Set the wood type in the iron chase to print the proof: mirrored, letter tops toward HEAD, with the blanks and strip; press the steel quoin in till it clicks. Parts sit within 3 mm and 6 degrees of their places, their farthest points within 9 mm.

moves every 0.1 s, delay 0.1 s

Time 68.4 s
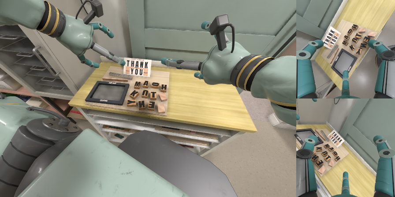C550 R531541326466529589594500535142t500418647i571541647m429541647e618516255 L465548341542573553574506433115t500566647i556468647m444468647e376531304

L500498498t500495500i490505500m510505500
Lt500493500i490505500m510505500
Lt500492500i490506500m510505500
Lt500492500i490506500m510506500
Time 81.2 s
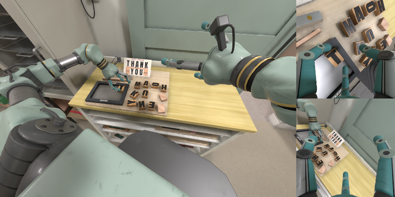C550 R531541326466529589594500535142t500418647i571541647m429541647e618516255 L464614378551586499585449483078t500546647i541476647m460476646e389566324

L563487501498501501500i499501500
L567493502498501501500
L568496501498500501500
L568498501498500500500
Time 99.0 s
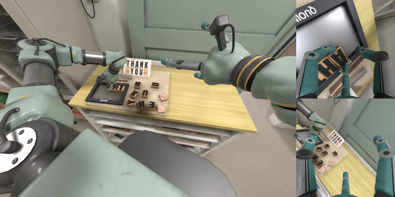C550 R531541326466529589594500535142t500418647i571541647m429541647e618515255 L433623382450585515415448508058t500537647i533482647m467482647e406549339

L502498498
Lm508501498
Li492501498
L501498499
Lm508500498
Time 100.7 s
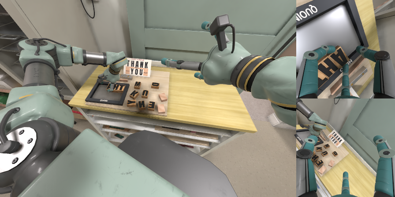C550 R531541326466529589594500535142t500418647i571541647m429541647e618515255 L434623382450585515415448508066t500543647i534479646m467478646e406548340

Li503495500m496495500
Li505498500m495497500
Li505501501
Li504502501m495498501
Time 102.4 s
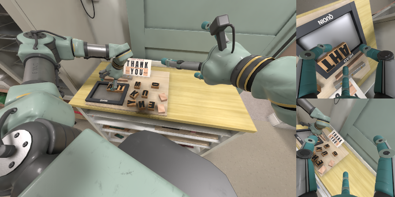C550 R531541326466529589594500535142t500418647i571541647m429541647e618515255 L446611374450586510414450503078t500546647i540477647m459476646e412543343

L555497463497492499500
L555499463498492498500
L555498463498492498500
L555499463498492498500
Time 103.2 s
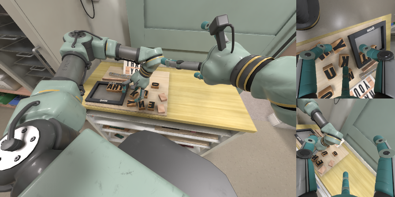C550 R531541326466529589594500535142t500418647i571541647m429541647e617515255 L482611350452588496413452491078t500546647i540477647m459476646e441548353

L528506480
L515504489499498499500
L505501495
hold
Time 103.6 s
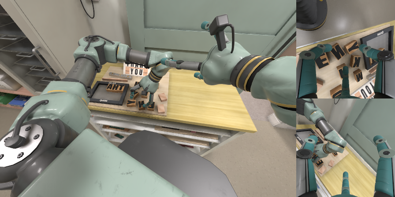C550 R531541326466529589594500535142t500418647i571541647m429541647e617515255 L489613345453588494413453488078t500546647i540477647m459476646e447551353

hold
hold
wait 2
L499499500
hold
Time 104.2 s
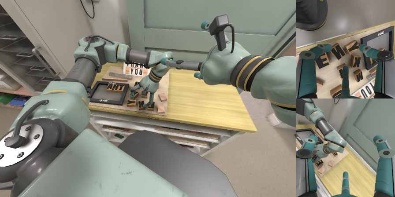C550 R531541326466529589594500535142t500418647i571541647m429541647e617515255 L489613345454588493412453488078t500546647i540477647m459476646e447552353

hold
L500499499
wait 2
L496511498t500497500i497502500m503502500
L492522498t500490498i488507498m512507498
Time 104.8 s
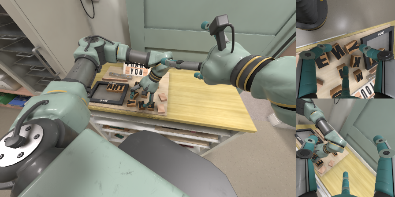C550 R531541326466529589594500535142t500418647i571541647m429541647e617515255 L489614345454588494412453488077t500546647i540477647m459476646e447552353

L491530498t500496500i496503500m504503500
R499499499 L494528499t500502500i502499500m499500500
L497519499
hold
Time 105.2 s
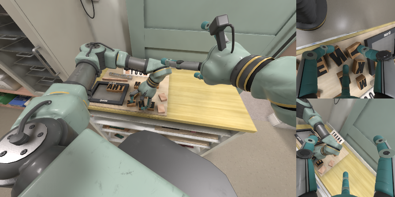C550 R531541326466529589594500535142t500418647i571541647m429541647e618515255 L486624345454588493412453488070t500543646i537479646m463479646e445559353

hold
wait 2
Lt500495500i496502500m504502500
hold
Lt500495500i496502500
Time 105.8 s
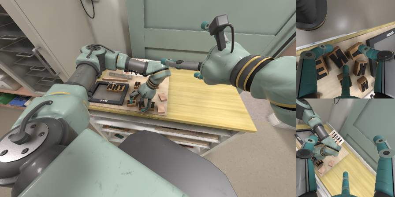C550 R531541326466529589594500535142t500418647i571541647m429541647e617515255 L486624345454588494412453488068t500542646i537479646m464479646e445559353

Lt500496500i496502500m504502500
Lt500494499i492505499m508504499
Lt500485496i480511494m519511494
Lt500478492i471516487m529516487
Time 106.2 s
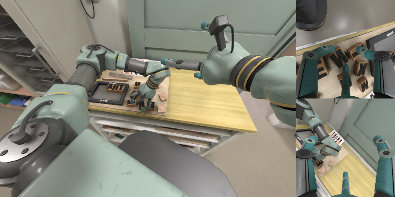C550 R531541326466529589594500535142t500418647i571541647m429541647e617515255 L486624345454588493412453488057t500535646i533482646m468482646e445559353

Lt500504502i499498501m500498501
L500493499t500513504i501495501m499495502
L500482499i501493501m498493502
L496469501500501500500t500505501i499494501m501494501
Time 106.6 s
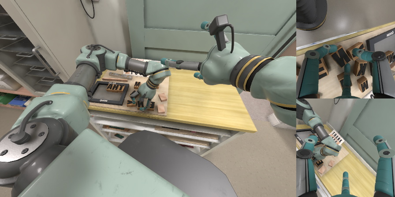C550 R531541326466529589594500535142t500418647i571541647m429541647e617515255 L486624345454588494412453488057t500534646i533484647m466484647e445558353

L488460506500503500500i498495500m502495500
L475462514500504500500m503496500
L460471522500505500500i497499500
L449483528500506500500i497501500m503500499
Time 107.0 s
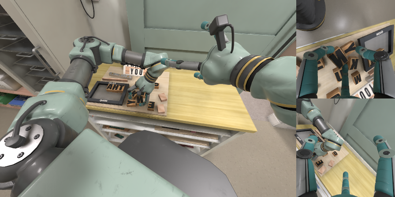C550 R531541326466529589594500535142t500418647i571541647m429541647e617515255 L481612348454588495412453491062t500537647i534478647m467478647e437548352

L444492532500506500500i497502499m503502499
L443496533500507501500i496503499m503503499
L443498534501506501500i496503499m503503499
L443498533501507501500m504503499
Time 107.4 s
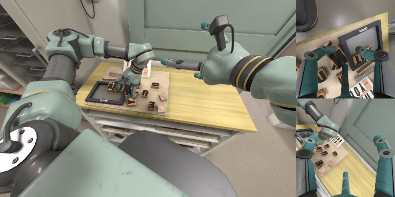C550 R531541326466529589594500535142t500418647i571541647m429541647e618515255 L463609359454589498412453498061t500537647i533480647m467479647e421543347

L443498533501506500500i496502499
L444498532500507500500i496502499
L444499533500506500500m505502499
L444501532500507501500i495502499
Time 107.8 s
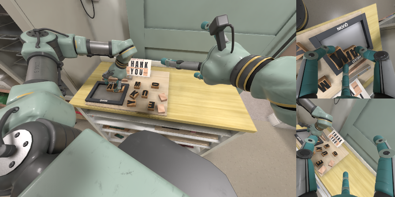C550 R531541326466529589594500535142t500418647i571541647m429541647e618515255 L444609371454589501411454504059t500537647i533481647m467481647e407543340

L446505531501506501500
L453511526501506501500
L465517520501505500500m505502499
L478518511m506502499
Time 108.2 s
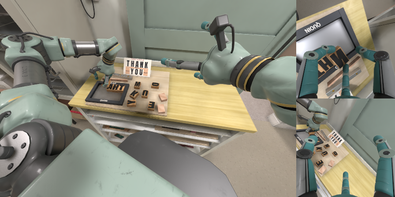C550 R531541326466529589594500535142t500418647i571541647m429541647e618515255 L427612382454588505412453510059t500537647i533482647m467482647e400545335

L490511505i494502499
Lm506501499
hold
hold
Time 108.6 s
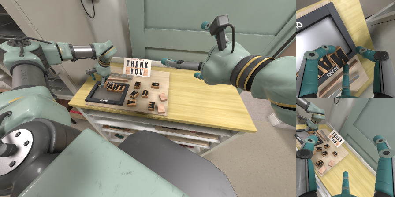C550 R531541326466529589594500535142t500418647i571541647m429541647e618515255 L423616384454589506412454512058t500537647i533482647m467482647e399547334

hold
Li493501499m506500499
Lm507500499
L501498498i493500499
hold
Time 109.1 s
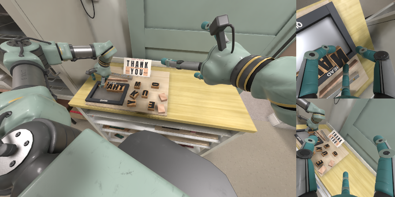C550 R531541326466529589594500535142t500418647i571541647m429541647e618515255 L423616384454589506412453512058t500537647i533482647m468481647e399547334

hold
L501498499
L501501498501500501500i492501499
L502508497503500501500
L502513496505499502500
L501515496506499501500i492501498m508501499
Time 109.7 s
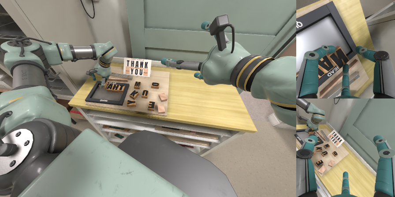C550 R531541326466529589594500535142t500418647i571541647m429541647e618515255 L423618384453588508413453511058t500537647i532482647m467481647e399548335

L501512496506500500500
L502508497
L503503497503500499500
L504500498
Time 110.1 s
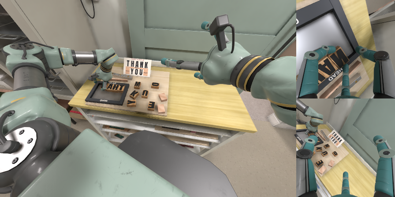C550 R531541326466529589594500535142t500418647i571541647m429541647e618515255 L424623383453587513413452508058t500537647i532482647m467481647e398550334

L503499498m509501498
hold
Lm509501498
Lm509501498
Li492499498
hold
Lt500508500i499494499m502496499
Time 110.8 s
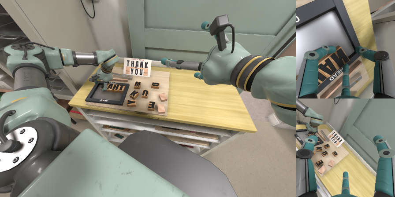C550 R531541326466529589594500535142t500418647i571541647m429541647e618515255 L424623383453587513413452507058t500537647i532483646m467482647e398550334

Lt500510500i502492500m499494499
Li504492500m497493499
Li504494500m497494499
Li505498500m496497500
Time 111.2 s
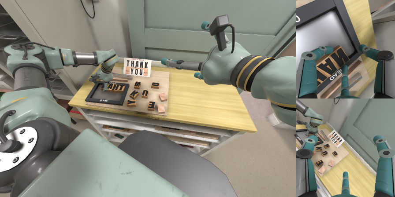C550 R531541326466529589594500535142t500418647i571541647m429541647e618515255 L424623383453587513413452507072t500546647i536475646m465476646e398550334

Li505501500m495500500
Li503503500m495501501
hold
L500498499
